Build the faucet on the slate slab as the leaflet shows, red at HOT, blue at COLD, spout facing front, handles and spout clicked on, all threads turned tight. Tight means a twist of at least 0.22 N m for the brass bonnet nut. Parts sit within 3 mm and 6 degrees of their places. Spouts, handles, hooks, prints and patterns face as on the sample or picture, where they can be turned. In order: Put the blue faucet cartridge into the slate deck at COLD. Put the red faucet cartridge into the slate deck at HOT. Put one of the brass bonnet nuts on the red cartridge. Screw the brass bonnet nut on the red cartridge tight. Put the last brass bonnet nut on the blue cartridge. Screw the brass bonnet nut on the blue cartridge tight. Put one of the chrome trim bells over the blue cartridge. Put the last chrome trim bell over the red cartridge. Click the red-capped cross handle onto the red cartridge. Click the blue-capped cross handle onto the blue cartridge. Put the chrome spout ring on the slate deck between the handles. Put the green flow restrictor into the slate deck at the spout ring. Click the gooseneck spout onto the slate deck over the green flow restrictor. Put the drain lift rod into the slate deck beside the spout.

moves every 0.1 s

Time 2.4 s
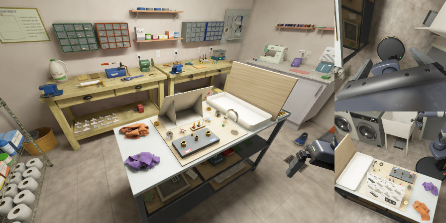C534 R603593300500600500591500458110e546527237 E525534

hold
B501499502
B505495507
B511490513
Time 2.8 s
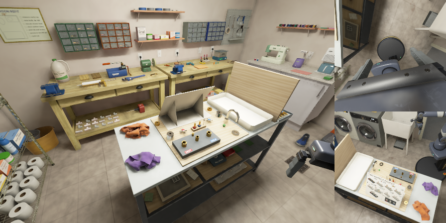C534 R603593300501600501591500458110e546527237 E525534

B517484520
B522479527
B527475533
R501500500 B532471539
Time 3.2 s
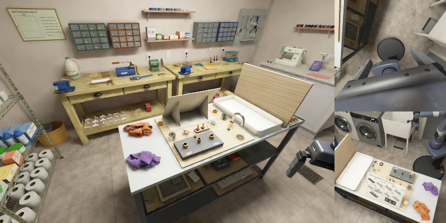C534 R603593300501600501591500458110e544527236 E525534

B536468544
B540464549
B545461554
B548458558
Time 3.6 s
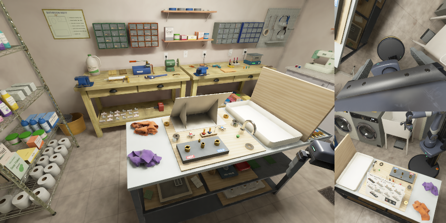C534 R603593300501600501591500458110e546527237 E525534

B550457560
B553455563
B554454565
B554453565
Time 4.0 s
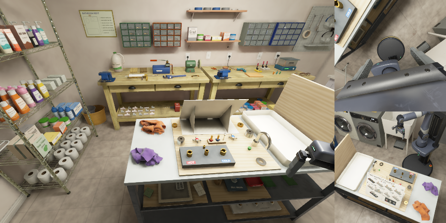C534 R602593300500600500591500458110e543527236 E525534

B554453566
B554453565
B554454565
B553455563
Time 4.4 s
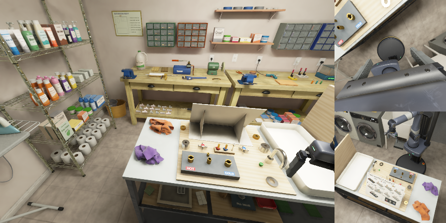C534 R602593300500600500591500458110e543527236 E525534

B549457559
B547459556
B544462553
B540465549
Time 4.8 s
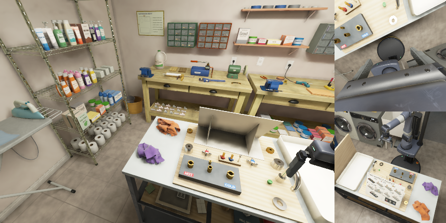C534 R602593300500600500591500458110e543527236 E525534

B535468544
B530472538
B526476532
B521481526
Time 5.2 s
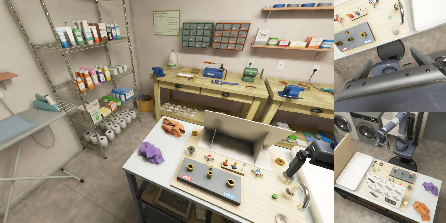C534 R602593300500600500591500458110e544527236 E525534

B516486519
B510491512
B504495506
hold
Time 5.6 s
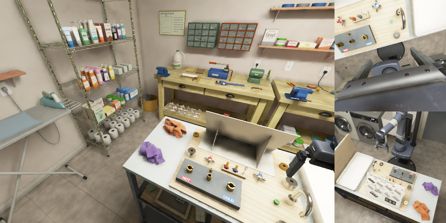C534 R602593300500600500591500458110e546527237 E525534

hold
hold
hold
E499500
E486506
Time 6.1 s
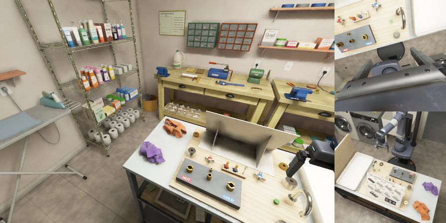C534 R602593300500600500591500459110e546527237 E525534

E459517
E425531
E395543
E380550
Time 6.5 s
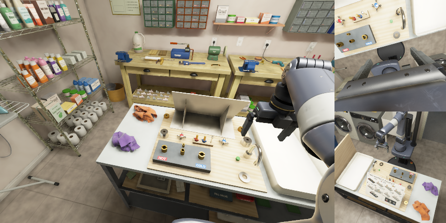C542 R573590331500600501599500490110e540524254 E507542

E383548
E404540
E438525
hold
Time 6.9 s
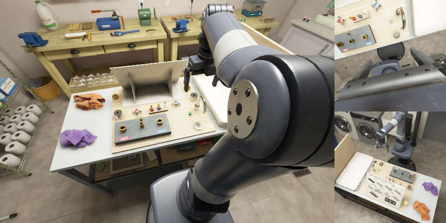C550 R530586354500600501596500527110e527521270 E485551

hold
hold
hold
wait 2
R497494505500505501460
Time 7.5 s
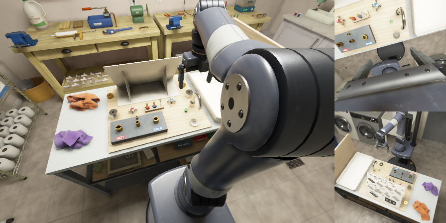C551 R525586355500600501595500531110e526520271 E483552

R491489511500512501460
R483490522501523502460
R475492532501533504460
R470495539500540505460
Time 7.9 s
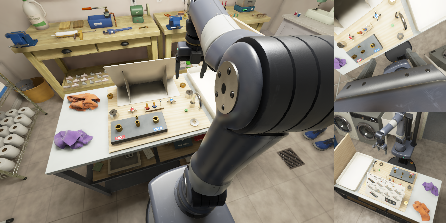C551 R519582362498600502600502506088e525521279 E483552

R467498542500544506460
R466500543500546506460
R466500543499546507467
R466500543498546507500
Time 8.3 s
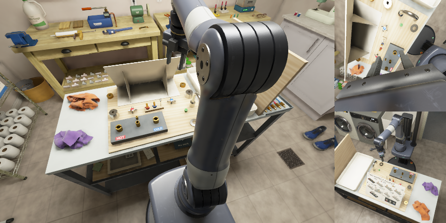C551 R505581380491600504582510444052e522524296 E483552

R466500544497547508500
R466499544496546508500
R466499544495546509500
R466500543495546509500
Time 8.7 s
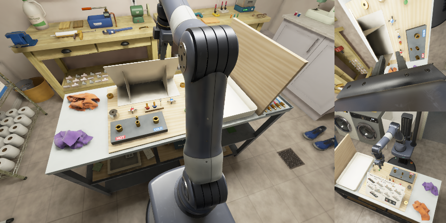C551 R488581401483598507518511402032e516533315 E483552

R467500542494545509500
R469501539494541508500
R473502534494536508500
R481503525496526506500
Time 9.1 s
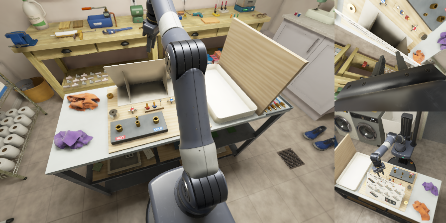C551 R475582416477597510464501407032e509548333 E483552

R489504516498517504500
R495502506499509502500
R499499501
hold
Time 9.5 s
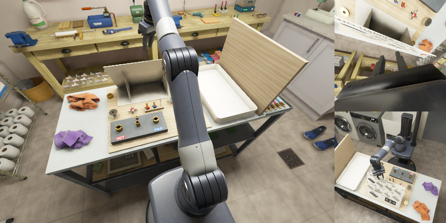C551 R471583422475596512444495417032e507555338 E483552

hold
hold
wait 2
R502498498
hold
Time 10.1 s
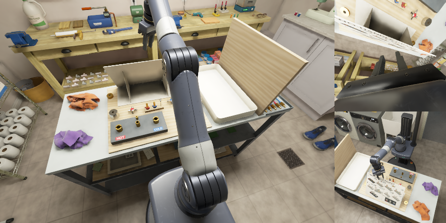C551 R471583422475596512444496417032e507554338 E483552

hold
hold
R502500492501494498500
R503500484502486496500
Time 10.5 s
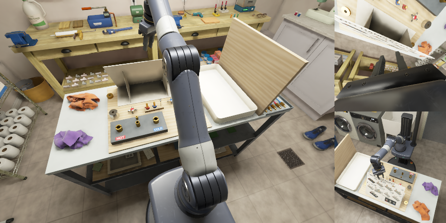C551 R471583421476596511447497415032e508552337 E483552

R504499473503477493500
R506501465503469490500
R507508458502463489500
R508517457501461489500
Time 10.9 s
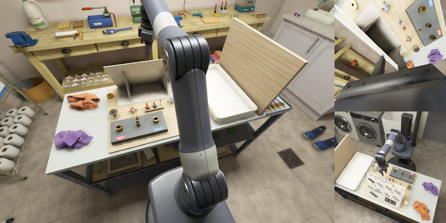C551 R473585408485599507488505401032e508540324 E483552

R507528462501465490500
R506537470500473493500
R504543479499481495500
R504545485499487497500
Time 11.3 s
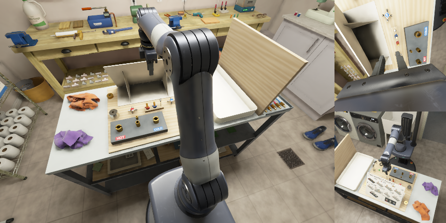C551 R476602394495600503532504405032e509534314 E483552

R503545489499490498500
R502544490499492498500
R502545491500492498500
R502545490500492498500
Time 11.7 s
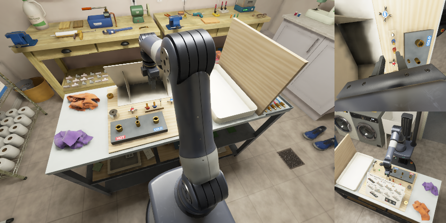C551 R476620391497600501543503410032e508534315 E483552

R502543491499492498500
R502540492499493499500
R502530494500495499500
R502520495500497499500
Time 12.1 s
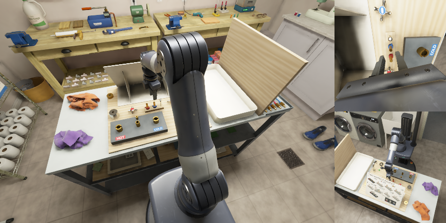C551 R477637387500600500552501415032e506537319 E483552

R501509497500498500500
hold
hold
R501499499
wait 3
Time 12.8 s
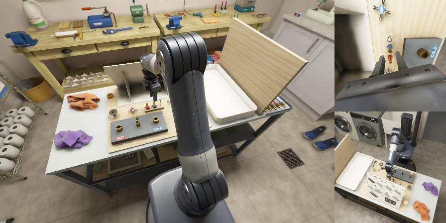C551 R477640387500600500554500416032e505538319 E483552

R500506500
R501514500
R501520500
R501521500
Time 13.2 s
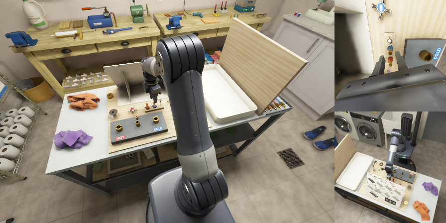C551 R477644387500600500554500416032e505540322 E483552

R501521500
R501518499
R501514499
R501509500500500500477
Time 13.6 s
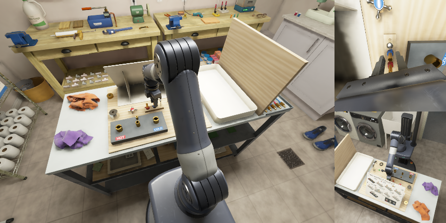C551 R477653387500600500554500416032e503543325 E483552

R501504499
hold
hold
hold
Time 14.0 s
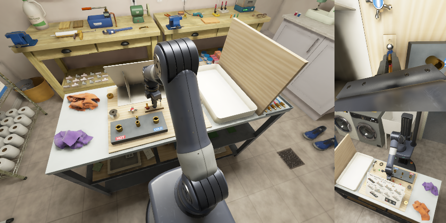C551 R477654387500600500554500416012e503543326 E483552

R500499500500500500497
R500498500
R501491499
R501482498
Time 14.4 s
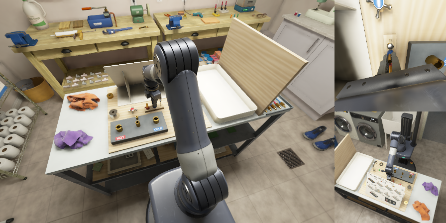C551 R477653387500600500554500416011e503543325 E483552

R502472495500499500500
R502465488500496500500
R504464470500490500500
R507470454500485500500
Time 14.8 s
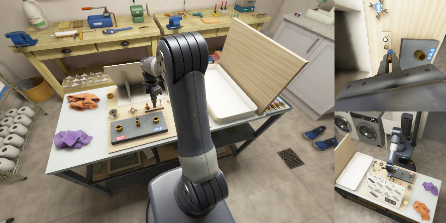C551 R478641383500600500557500418011e506535316 E483552

R509482445500483500500
R509495446500483500500
R506504459500487499500
R504506474499492499500
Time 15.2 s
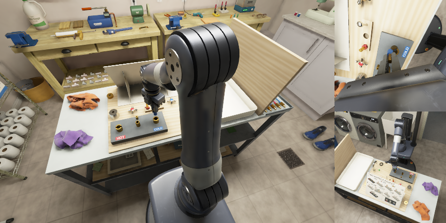C551 R481636360500600501576500435011e511527300 E483552

R502504487499496500500
R502501496
hold
hold
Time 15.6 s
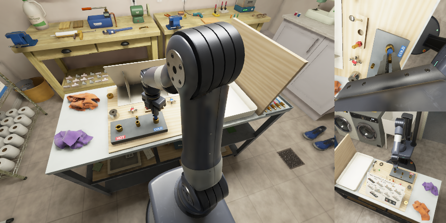C551 R481637357501600500579500438011e512526298 E483552

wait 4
R500500500
hold
hold
hold
R501501500
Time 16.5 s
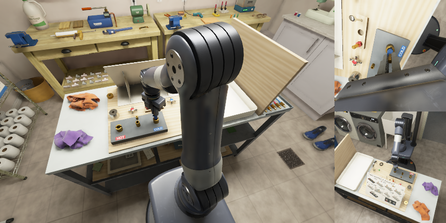C551 R481637357501600500579500438011e511526298 E483552

R500503500
R500504500500500501500
R501505500
R501505499
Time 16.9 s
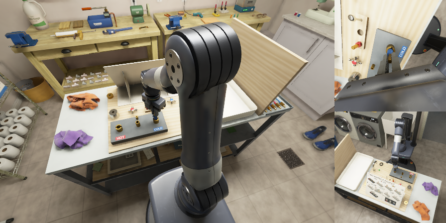C551 R481639357500600500578500438011e511526299 E483552

R501505499
R500505499
R500506500
R500507500
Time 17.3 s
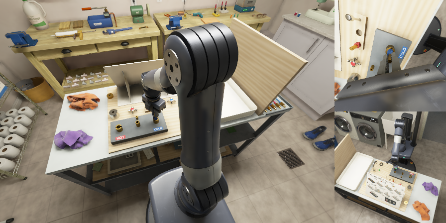C551 R481641357500600500579500438011e510527300 E483552

R501507500
R501507500
R500507499
R500507499
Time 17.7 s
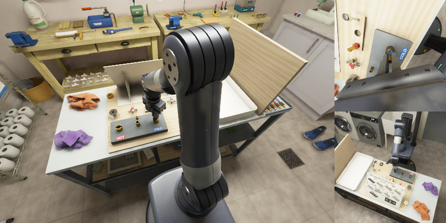C551 R481643357500600500578500438011e510528302 E483552

R500507500
R500508500
R500508500
R500507500
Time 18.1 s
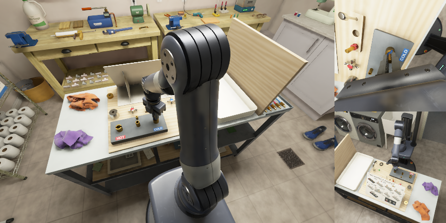C551 R481646357500600500579500438011e509528303 E483552

R500506500
hold
R500504500
R500502500
R500500500
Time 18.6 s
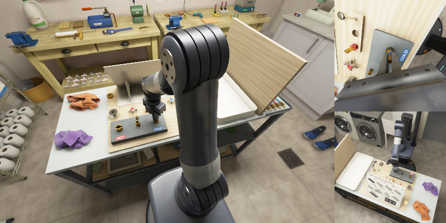C551 R481646357500600500579500438011e509528304 E483552

R500499500
hold
hold
R500499500501500500515
hold
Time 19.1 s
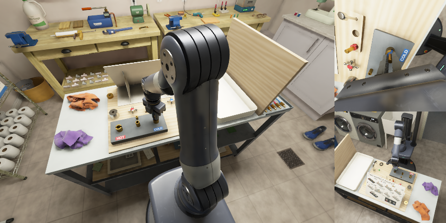C551 R481646357500600500579500438013e509528303 E483552

hold
hold
R501495499
R501487499
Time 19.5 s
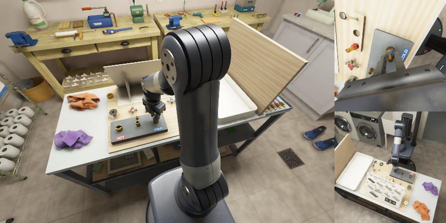C551 R481645357500600501579500438026e509528303 E483552

R501478501500499500506
R500469503
R493470514500497500500
R483482531499494500500
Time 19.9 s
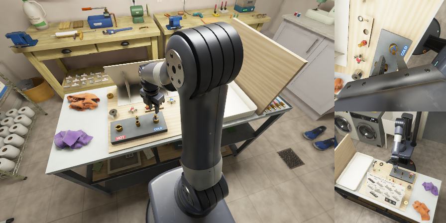C551 R479633362500600501581501441032e511526299 E483552

R475493544499492500500
R473500549500491500500
R477509543500491500500
R484522531500493500500
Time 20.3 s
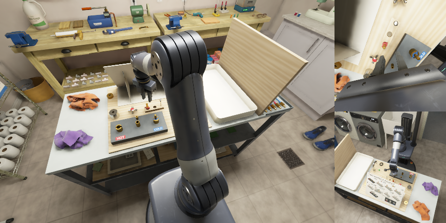C551 R469634379500600500587499451032e503535313 E483552

R491527518
R496523507501499501500
R499514501
R501505499
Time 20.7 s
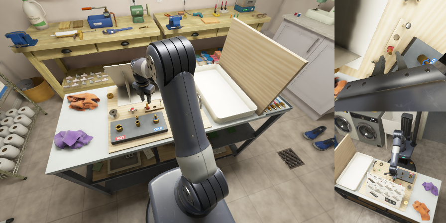C551 R466644384500600500588500453032e500540320 E483552

hold
hold
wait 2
R501507500
R501515500
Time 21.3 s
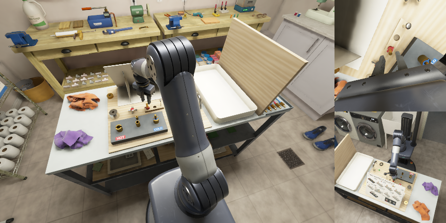C551 R466645384500600500588500453032e500541321 E483552

R502520500
R501519499
R501515499
R501510499500500500477
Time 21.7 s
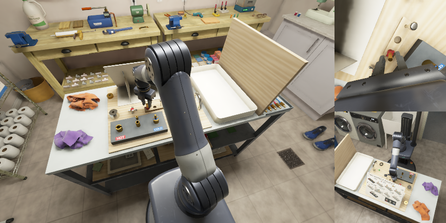C551 R466653384500600500588500453032e498543324 E483552

R501505500
hold
hold
R501499499
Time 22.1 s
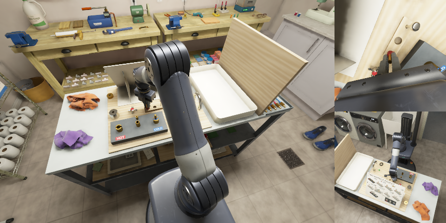C551 R466654384500600500588500453011e498544325 E483552

hold
R501498499500500500497
R501492499
R500483499
R498474497500499500500
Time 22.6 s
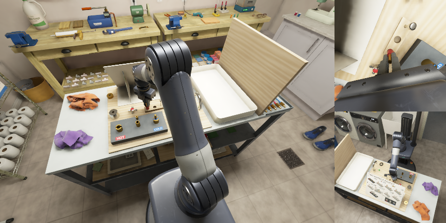C551 R466651384500600500588500453011e498543323 E483552

R495469492500497500500
R486466481500494500500
R476468469500490500500
R468478460500487500500
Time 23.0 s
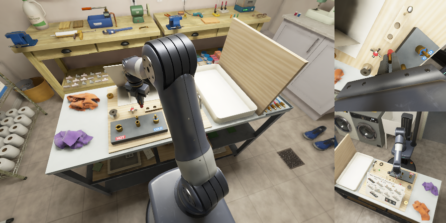C551 R460637376500600500592500461011e499536314 E483552

R465489455500486500500
R463496453500485500500
R463499453500485500500
R465501456500486500500
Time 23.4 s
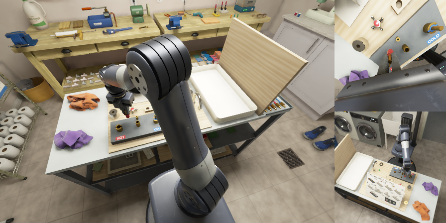C551 R442635354501600501599500485011e494533304 E483552

R470502462500488500500
R479504472499491500500
R487505482499494501500
R494503491
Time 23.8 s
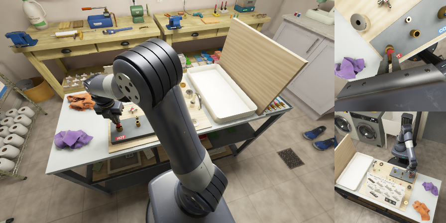C551 R434637344501600501600499497011e490533299 E483552

hold
hold
hold
hold
R501501500
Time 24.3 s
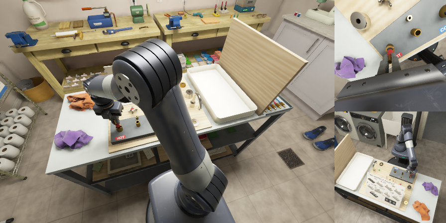C551 R433637343500600500600500497011e490533299 E483552

R501503501
R501505501
R501505500
R501505500
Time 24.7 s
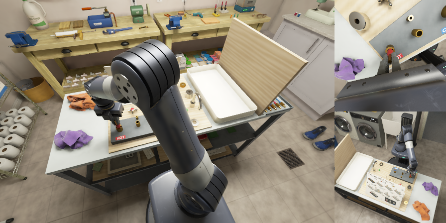C551 R433639343500600500600500497011e489534300 E483552

R501505500
R501505500
R501505499
R501507500
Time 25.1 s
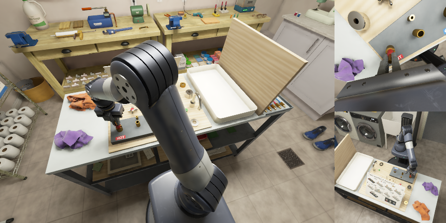C551 R433641344500600500600500497011e488534300 E483552

R501508500
R501509500
R501509500
R501509500
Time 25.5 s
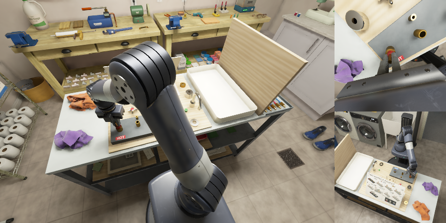C551 R433643344500600500600500497011e487535301 E483552

R501509500
R501509499
R501509499
R501509500
